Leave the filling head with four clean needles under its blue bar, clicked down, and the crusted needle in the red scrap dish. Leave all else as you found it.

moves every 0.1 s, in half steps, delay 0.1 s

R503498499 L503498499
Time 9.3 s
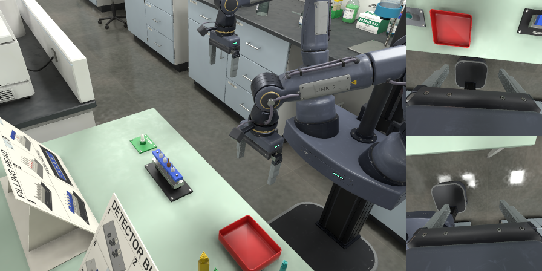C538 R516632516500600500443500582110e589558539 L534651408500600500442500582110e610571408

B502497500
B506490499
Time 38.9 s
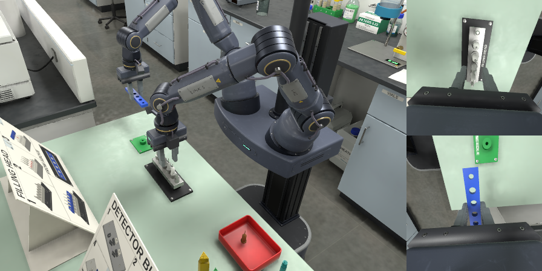C538 R436666520500600500417500444025e485569568 L473674440500600500583500556034e539576427

R550496402 L546438472
R551494400 L569458457
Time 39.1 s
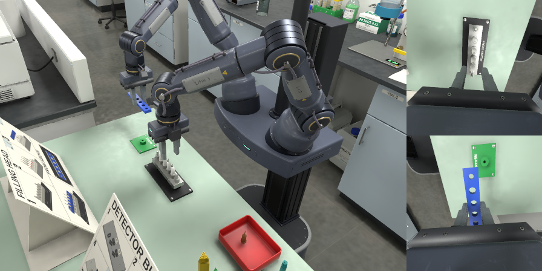C538 R441666509500600500417500444025e484570564 L476666439500600500583500556034e544573427

R548494401 L581478447
R546494400e474514446 L584492444
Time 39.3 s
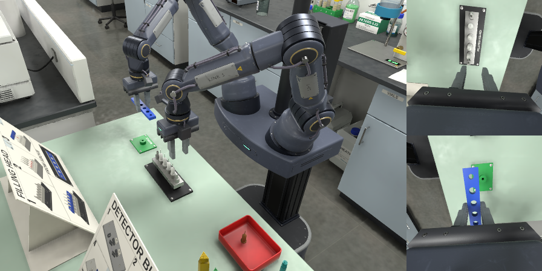C538 R446666498500600500417500444025e482570559 L484662433500600500583500556034e552569426

R548496401e474516442 L586498445
R549496399 L587498448
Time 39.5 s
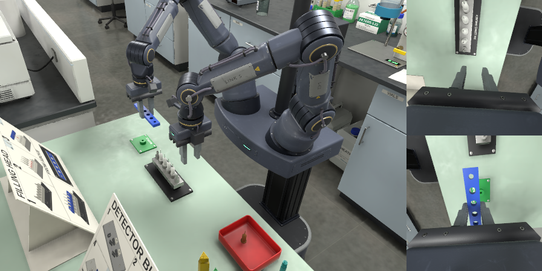C538 R451665487500600500417500444025e479571553 L493662427500600500583500556034e561567425

R547496403 L584498450
R547496403 L575498453
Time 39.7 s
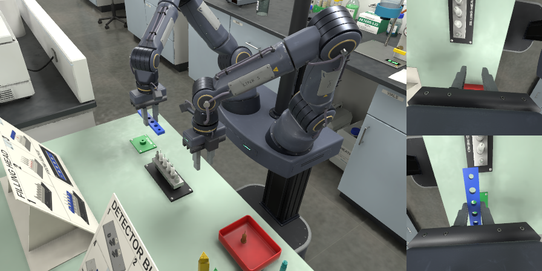C538 R458665473500600501417500444025e476574542 L505662420499600500583500556034e573563425

R546494405 L563498460
R545496406 L547498470
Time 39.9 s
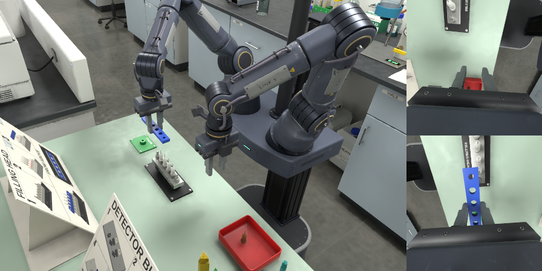C538 R461665465500600501417500444025e476575538 L510662416500600500583500556034e576563425

R544500410 L529498483
R537506422 L515498492498500499500
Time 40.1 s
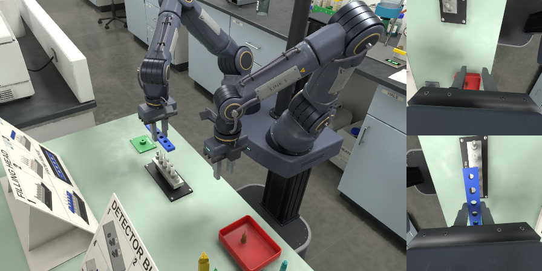C538 R466665454500600501417500444025e476577529 L515662413500600500583500556034e580562426

R528514440
R519520463
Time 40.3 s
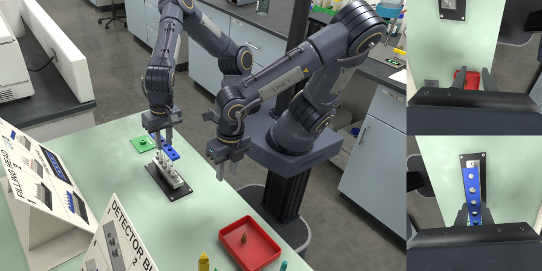C538 R470666446500600501417500444025e476580521 L516662412500600500583500556034e581562427

R510520485 L501498503
R503514499
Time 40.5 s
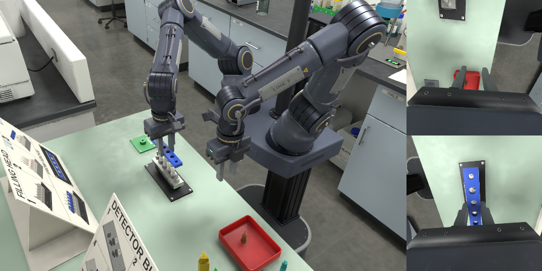C538 R472668442500600500417500444025e477582516 L516662412500600500583500556034e581562427

hold
hold
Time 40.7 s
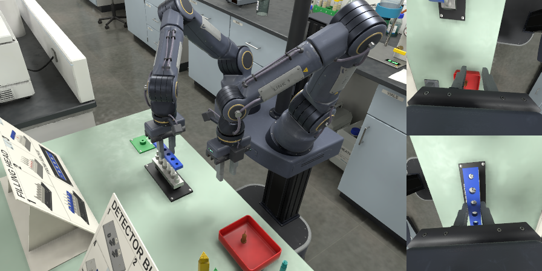C538 R472670442500600500417500444025e477583515 L516662412500600500583500556034e581562427

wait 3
R500498504 L500500504
hold
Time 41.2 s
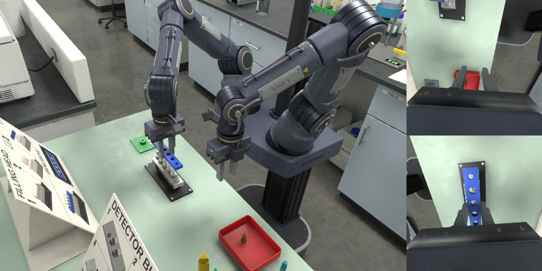C538 R472670442500600500417500444025e477583515 L516662412500600500583500556034e581562427

R500498504
hold
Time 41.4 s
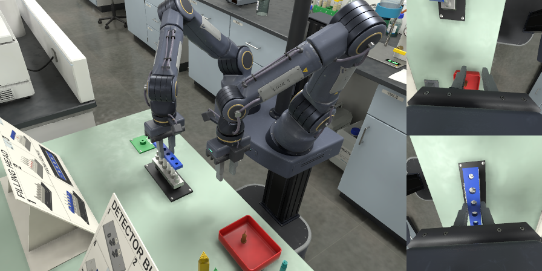C538 R472670443500600500417500444025e476582516 L516662413500600500583500556034e581562427

hold
hold
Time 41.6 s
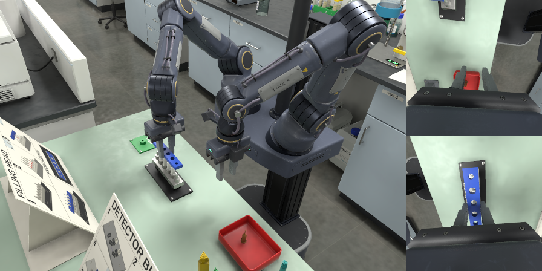C538 R471670443500600500417500444025e476582516 L516662413500600500583500556034e581562427

R500512500
R500528500
